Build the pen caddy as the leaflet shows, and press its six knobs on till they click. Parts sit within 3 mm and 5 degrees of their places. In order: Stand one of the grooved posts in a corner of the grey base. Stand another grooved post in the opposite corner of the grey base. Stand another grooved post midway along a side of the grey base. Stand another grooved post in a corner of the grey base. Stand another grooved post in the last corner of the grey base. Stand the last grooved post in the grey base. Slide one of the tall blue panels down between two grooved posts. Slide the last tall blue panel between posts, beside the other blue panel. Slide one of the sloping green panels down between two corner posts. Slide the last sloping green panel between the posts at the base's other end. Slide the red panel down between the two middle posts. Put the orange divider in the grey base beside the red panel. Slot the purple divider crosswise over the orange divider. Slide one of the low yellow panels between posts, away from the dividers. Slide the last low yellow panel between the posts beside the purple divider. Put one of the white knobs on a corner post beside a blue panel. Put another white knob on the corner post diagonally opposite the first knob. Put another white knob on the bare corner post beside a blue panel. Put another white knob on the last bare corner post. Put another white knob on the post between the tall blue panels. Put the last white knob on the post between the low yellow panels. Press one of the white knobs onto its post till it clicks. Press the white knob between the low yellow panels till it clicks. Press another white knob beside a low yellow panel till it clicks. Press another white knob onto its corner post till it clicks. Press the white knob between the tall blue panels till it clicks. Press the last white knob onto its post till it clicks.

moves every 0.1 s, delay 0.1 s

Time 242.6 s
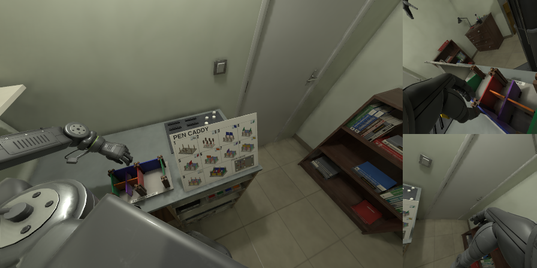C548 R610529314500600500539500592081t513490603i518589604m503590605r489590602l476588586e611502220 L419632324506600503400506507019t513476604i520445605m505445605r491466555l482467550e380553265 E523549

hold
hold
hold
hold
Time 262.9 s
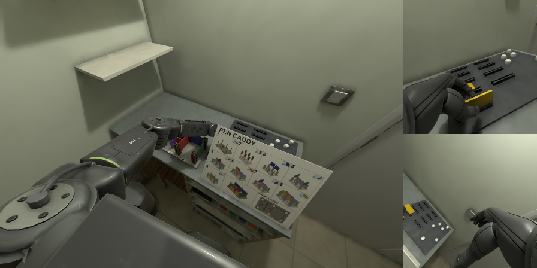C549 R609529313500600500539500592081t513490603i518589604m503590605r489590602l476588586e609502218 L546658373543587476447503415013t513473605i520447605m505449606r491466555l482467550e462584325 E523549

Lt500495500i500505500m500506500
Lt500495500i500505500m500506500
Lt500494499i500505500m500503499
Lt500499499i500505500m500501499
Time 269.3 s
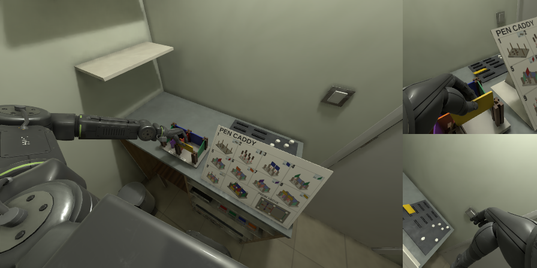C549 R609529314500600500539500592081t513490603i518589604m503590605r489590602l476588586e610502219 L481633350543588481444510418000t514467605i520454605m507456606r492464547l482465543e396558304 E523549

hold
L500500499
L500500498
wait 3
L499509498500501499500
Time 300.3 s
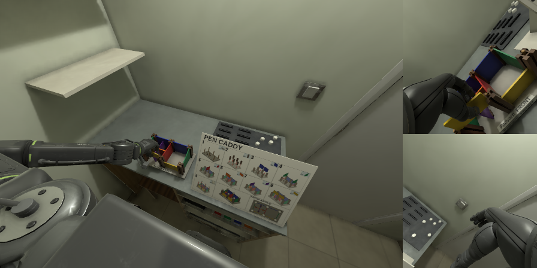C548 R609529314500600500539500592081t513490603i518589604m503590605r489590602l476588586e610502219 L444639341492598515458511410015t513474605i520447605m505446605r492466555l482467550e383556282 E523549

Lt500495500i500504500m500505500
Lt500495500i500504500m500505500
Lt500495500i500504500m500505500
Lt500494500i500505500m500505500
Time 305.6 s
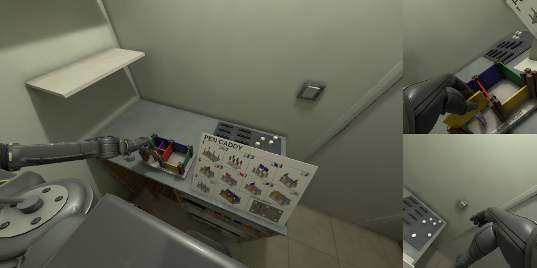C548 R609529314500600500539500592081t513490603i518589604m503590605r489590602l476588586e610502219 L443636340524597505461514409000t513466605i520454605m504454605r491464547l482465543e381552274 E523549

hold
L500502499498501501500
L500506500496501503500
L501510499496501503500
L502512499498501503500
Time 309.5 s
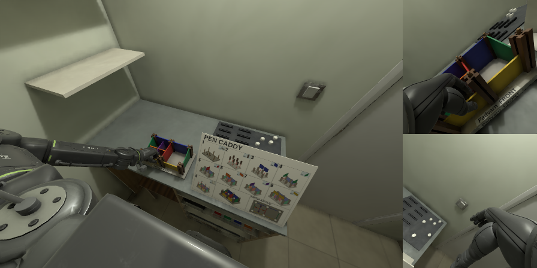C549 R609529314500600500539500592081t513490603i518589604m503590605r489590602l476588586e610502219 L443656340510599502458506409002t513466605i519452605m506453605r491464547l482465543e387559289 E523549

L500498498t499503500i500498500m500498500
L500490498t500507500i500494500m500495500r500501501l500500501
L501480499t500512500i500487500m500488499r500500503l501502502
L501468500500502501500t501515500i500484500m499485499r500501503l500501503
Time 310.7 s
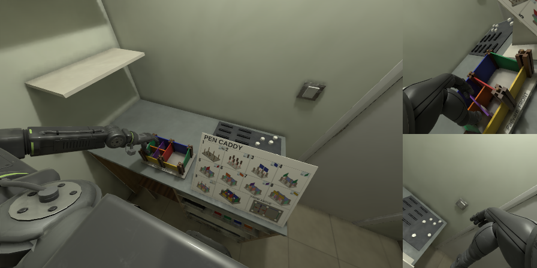C549 R609529314500600500539500592081t513490603i518589604m503590605r489590602l476588586e610502219 L441639348506600500434504425036t513485605i520437605m506436605r491466555l482468549e384553284 E523549

L498486521501524501500
L498487520501523501500
L498488519501521501500
L499490515501517501500
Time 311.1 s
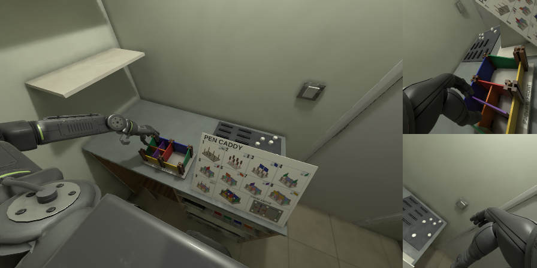C548 R609529314500600500539500592081t513490603i518589604m503590605r489590602l476588586e610502219 L440635356504600499417503444036t513485605i520437605m506436605r491466555l482468549e386555288 E523549

L499492511500513501500
hold
hold
L500498499
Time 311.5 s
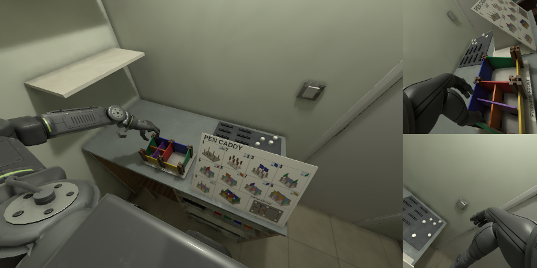C549 R609529314500600500539500592081t513490603i518589604m503590605r489590602l476588586e610502218 L439633359503600498410502456036t513485605i520437605m506436605r491466555l482468549e388557291 E523549

hold
hold
hold
B500500498
B500500491
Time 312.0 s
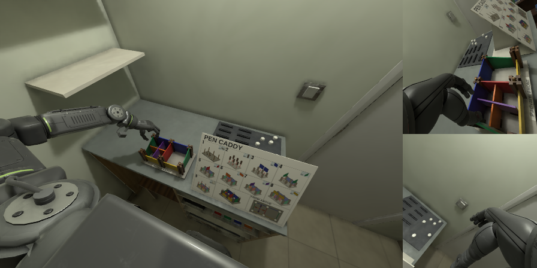C549 R609529314500600500539500592081t513490603i518589604m503590605r489590602l476588586e610502219 L439632360503600498410502457036t513485605i520437605m506436605r491466555l482468549e388557292 E523549

B500500481
B499500471
B499499462
B499499453
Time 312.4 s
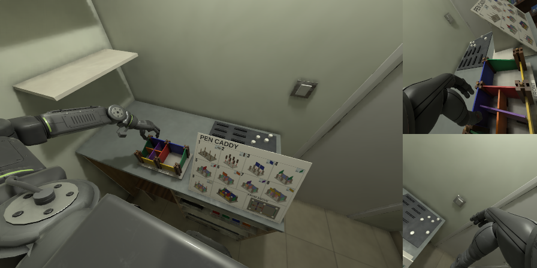C549 R609529314500600500539500592081t513490603i518589604m503590605r489590602l476588586e610502218 L439633359503600498410502457036t513485605i520437605m506436605r491466555l482468549e388557292 E523549

B499499445
B499499437
B499499431
B498499426
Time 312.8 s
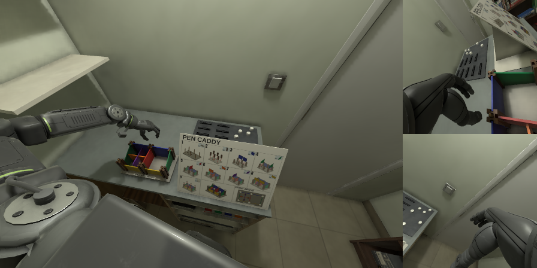C549 R609529314500600500539500592081t513490603i518589604m503590605r489590602l476588586e610502219 L439632360503600498410502457036t513485605i520437605m506436605r491466555l482468549e388557292 E523549

B498499423
B498499420
B498499418
B498499417
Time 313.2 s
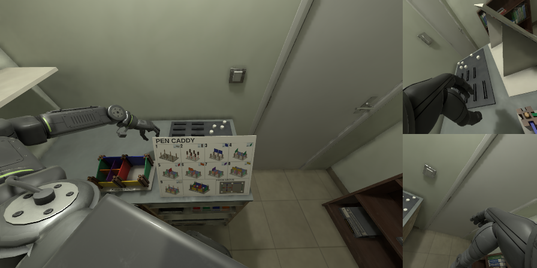C549 R609529314500600500539500592081t513490603i518589604m503590605r489590602l476588586e610502218 L439632359503600498410502457036t513485605i520437605m506436605r491466555l482468549e388557292 E523549

B499499418
B499499421
B498499424
B498499429
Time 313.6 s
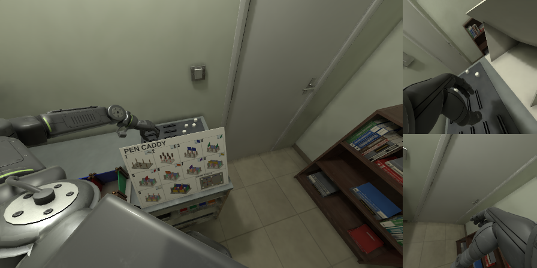C549 R609529314500600500539500592081t513490603i518589604m503590605r489590602l476588586e610502219 L439632360503600498410502457036t513485605i520437605m506436605r491466555l482468549e388557292 E523549

L500499498 B499499435
B499500442
B499500449
B499499457
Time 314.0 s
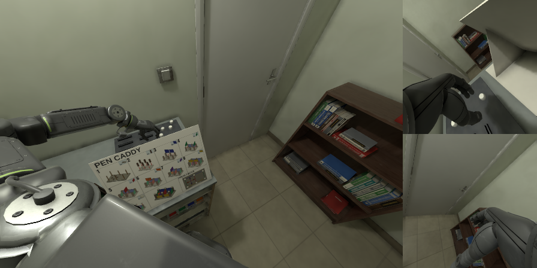C548 R609529314500600500539500592081t513490603i518589604m503590605r489590602l476588586e609502219 L439632360502600498410502457036t513485605i520437605m506436605r491466555l482468549e388557292 E523549

B499499466
B499500476
B500500487
hold
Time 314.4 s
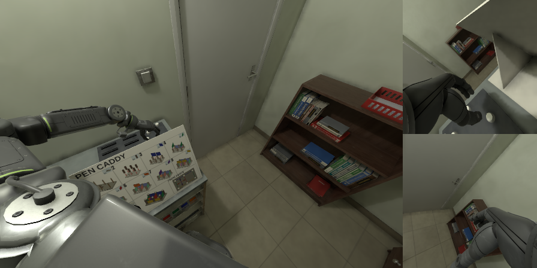C549 R609529314500600500539500592081t513490603i518589604m503590605r489590602l476588586e609502219 L439632360502600498410502457036t513485605i520437605m506436605r491466555l482468549e388557292 E523549

hold
hold
hold
hold
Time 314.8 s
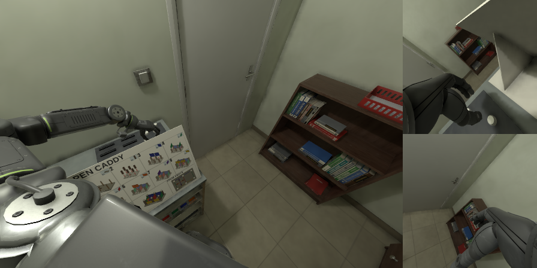C549 R609529314500600500539500592081t513490603i518589604m503590605r489590602l476588586e610502219 L439633360503600498410502456036t513485605i520437605m506436605r491466555l482468549e388557292 E523549

hold
L500507500500503500500
L498517503501506501500
L497532507501510501500
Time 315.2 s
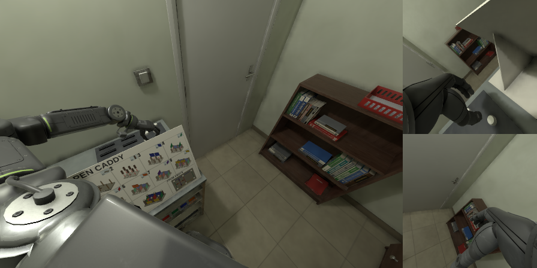C548 R609529314500600500539500592081t513490603i518589604m503590605r489590602l476588586e610502219 L439633360503600498410502457036t513485605i520437605m506436605r491466555l482468549e388557292 E523549

L496544509501514502500
L495550510501515502500
L495550509502515502500
L497541505502510501500
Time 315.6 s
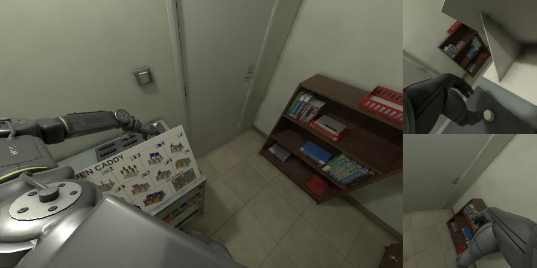C549 R609529314500600500539500592081t513490603i518589604m503590605r489590602l476588586e610502219 L438645363501600499405501470036t513485605i520437605m506436605r491466555l482468549e393563299 E523549

L499530502
L500517499
hold
L500502498
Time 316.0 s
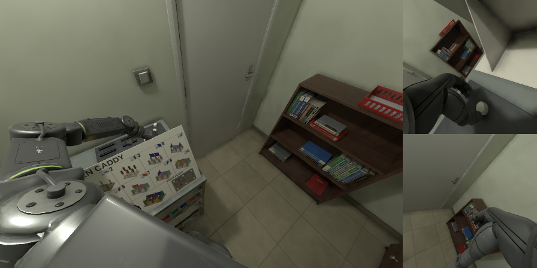C549 R609529314500600500539500592081t513490603i518589604m503590605r489590602l476588586e610502218 L437657364500600500402500478036t513485605i520437605m506436605r491466555l482468549e398570303 E523549

hold
hold
L501504500
L501509500499500500500
L501514500
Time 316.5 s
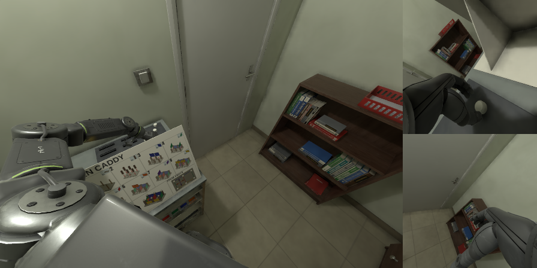C549 R609529314500600500539500592081t513490603i518589604m503590605r489590602l476588586e610502218 L437658364500600500402500478036t513485605i520437605m506436605r491466555l482468549e398571304 E523549

L500517500
L500515499
L500511499
L501506499
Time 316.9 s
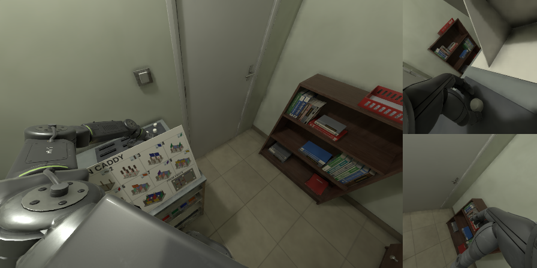C549 R609529314500600500539500592081t513490603i518589604m503590605r489590602l476588586e610502218 L437663364500600499402500478036t513485605i520437605m506436605r491466555l482468549e401575305 E523549

hold
hold
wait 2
Lt500495500i500505500m500505500
hold
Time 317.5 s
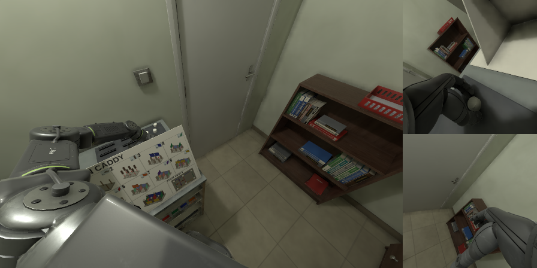C549 R609529314500600500539500592081t513490603i518589604m503590605r489590602l476588586e610502218 L437665365500600499402500478036t513485605i520437605m506436605r491466555l482468549e402576305 E523549

Lt500495500m500505500
Lt500495500i500505500m500505500
Lt500495500i500505500m500505500
Lm500505500
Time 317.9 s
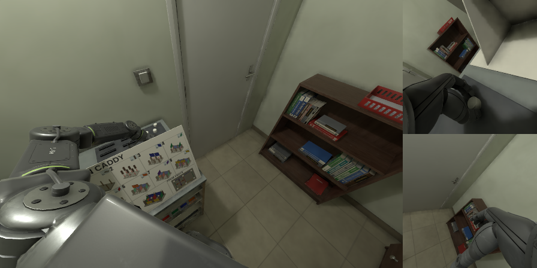C549 R609529314500600500539500592081t513490603i518589604m503590605r489590602l476588586e610502218 L437665365500600499402500478025t513479605i520442605m506442605r491466555l482468549e402576305 E523549

L500500499t500501500m500505500
L500498499t500493498i499502499m500503499
L500490498t501486496i499505499m499505498r500500498l501499498
L498480496t501485496
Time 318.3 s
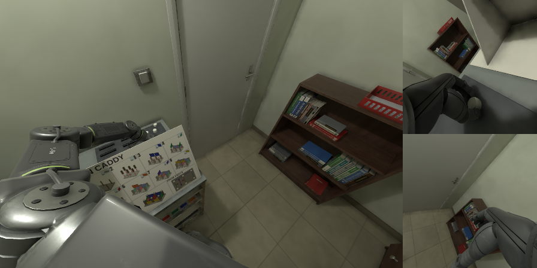C549 R609529314500600500539500592081t513490603i518589604m503590605r489590602l476588586e610502218 L437665365500600499402500478020t513478605i520445605m506445606r491466555l482468549e402576305 E523549

L490469490500501500500t501489497m500504498r500500497
L481463481t501489497i499506498m500505497l501500498
L469464470500502500500t501488497i499507498m500506497r500500498
L459469461500502500500t501486496i499508497m500507497r500500498l500500498
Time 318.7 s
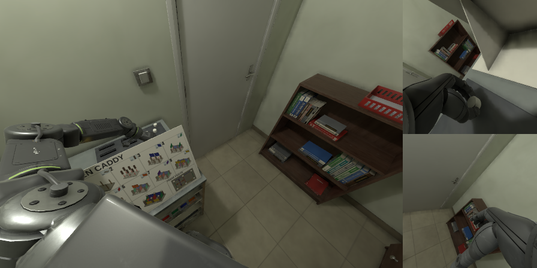C549 R609529314500600500539500592081t513490603i518589604m503590605r489590602l476588586e610502218 L433656361500600500402500479019t513476604i520445605m505445605r491466553l483467547e397570302 E523549

L453472455500502500500t501484495i499508497m500507497r500500498l500500498
L451474453500503500500i499509497m500508497r500500498
L450474452i499508498r500500498l500500498
L450475452499503500500r500499498e483467463
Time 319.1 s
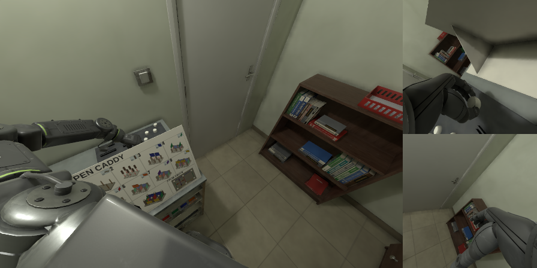C548 R609529314500600500539500592081t513490603i518589604m503590605r489590602l476588586e610502219 L419647348500600500402500481018t512476604i520445605m505445605r492466550l482467545e387558291 E523549

L450475452499503500500
L450475452
L449475452500503499500r500499499l500499499
L449474452500503500500e493479461
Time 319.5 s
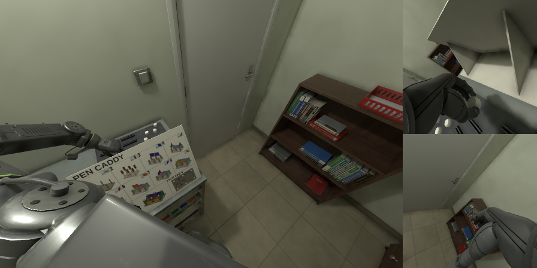C549 R609529314500600500539500592081t513490603i518589604m503590605r489590602l476588586e610502219 L402638332499600500401499484018t513476604i520445605m505445605r492465549l482467544e382547278 E523549

L452476451500504500500e493488455
L455478448499506500500e494496452
L462483443499509500500t502484495r500499499l500499500e496497455
L468488438499512500500
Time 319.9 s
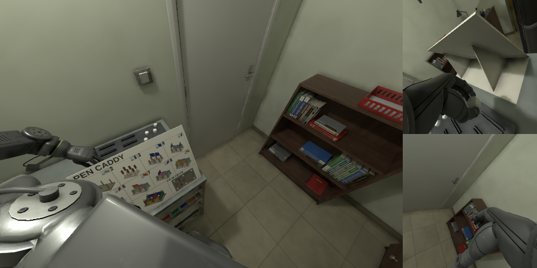C548 R609529314500600500539500592081t513490603i518589604m503590605r489590602l476588586e610502219 L387631317500600500401500489018t513476604i520445605m505445605r492465548l482466543e380541264 E523549

L476492434499516500500
L482497433499518500500
L488506441499518500500
L492514452499515500500
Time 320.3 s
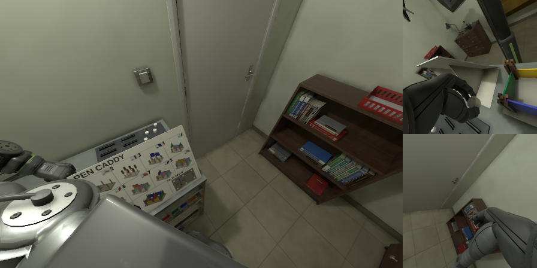C548 R609529314500600500539500592081t513490603i518589604m503590605r489590602l476588586e610502219 L379629296500600500400500506018t513476604i520445605m505445605r492464547l482465543e380539251 E523549

L495520470
L497521485
L499515495500502500500
L500508498
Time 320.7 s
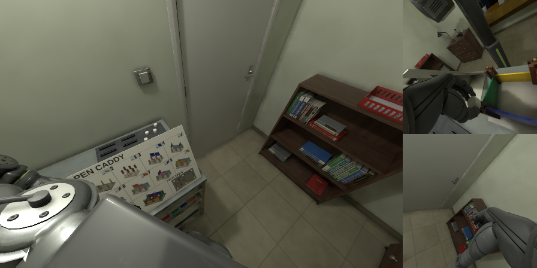C548 R609529314500600500539500592081t513490603i518589604m503590605r489590602l476588586e610502219 L377635287500600500401500517018t513476604i520445605m505445605r492464547l482465543e380540248 E523549

hold
hold
hold
hold
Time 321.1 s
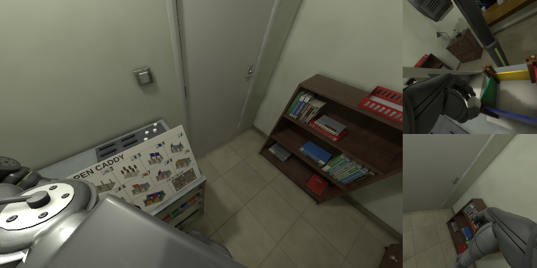C548 R609529314500600500539500592081t513490603i518589604m503590605r489590602l476588586e610502219 L377636287500600500402500517018t513476604i520445605m505445605r492464547l482465543e380541248 E523549

hold
hold
Li498509497m500507498
L501499499
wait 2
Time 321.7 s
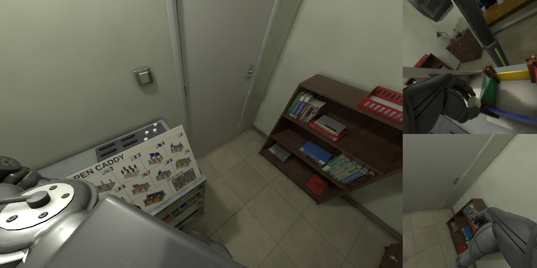C548 R609529314500600500539500592081t513490603i518589604m503590605r489590602l476588586e610502219 L377636287500600500402500517018t513476604i520445605m505445605r492464547l482465543e380541248 E523549

hold
L501502500499500499500
L501504500499499499500
hold
L501502499
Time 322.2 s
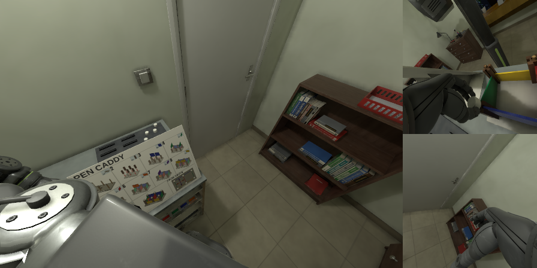C548 R609529314500600500539500592081t513490603i518589604m503590605r489590602l476588586e610502219 L377637287501600499401501517018t513476604i520445605m505445605r492464547l482465543e380542249 E523549

L501502499
L501503498
L500504498
L500504499
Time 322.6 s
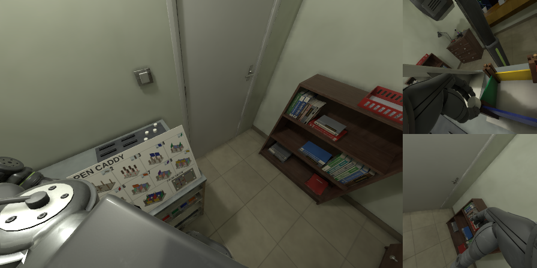C548 R609529314500600500539500592081t513490603i518589604m503590605r489590602l476588586e610502219 L377638287501600499401501516018t513476604i520445605m505445605r492464547l482465543e380542250 E523549

L500503499
hold
L501500499
hold
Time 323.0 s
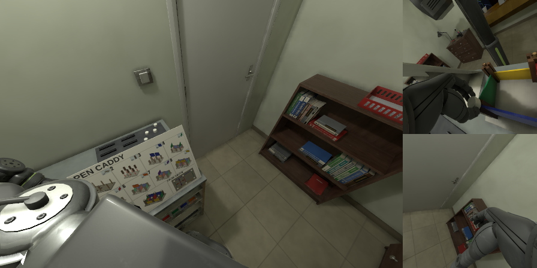C548 R609529314500600500539500592081t513490603i518589604m503590605r489590602l476588586e610502219 L377639287501600499401501516018t513476604i520445605m505445605r492464547l482465543e380543250 E523549

hold
L501501499499500500500t500492498i499505499m500504499
L500502499499500499500t500499500i500501500m500501500
Lt500501500i500499500m500499500
L500499499t500501500i500498500m500498500
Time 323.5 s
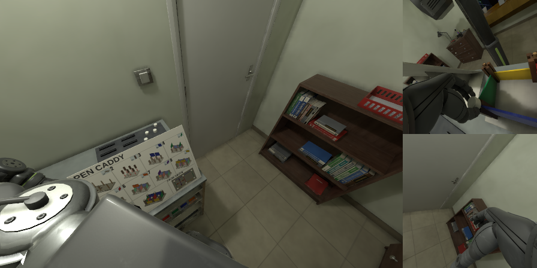C548 R609529314500600500539500592081t513490603i518589604m503590605r489590602l476588586e610502219 L377640287501600498401501516019t512477604i520445605m505445605r492464547l482465543e380543251 E523549

L500489499t500502500i500498500m500497500
L501479500t500502500i500497500m500497500
L503471505500497500500t500506500i500494500m500494500r500502502l500501503e503484493
L507470514500493500500r500502503
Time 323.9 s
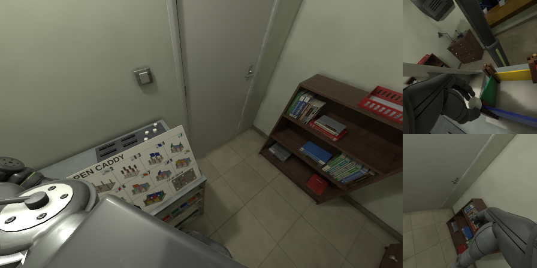C548 R609529314500600500539500592081t513490603i518589604m503590605r489590602l476588586e610502219 L377637287502600498401502516024t512479604i520442605m505442606r492464547l482465543e380542250 E523549

L512480527500487500500m500496500r500502505l501502505
L517494539500482500500l500500503
L519505547500478500500t500501500
L520510551500476500500r500500502l500500501e497515515
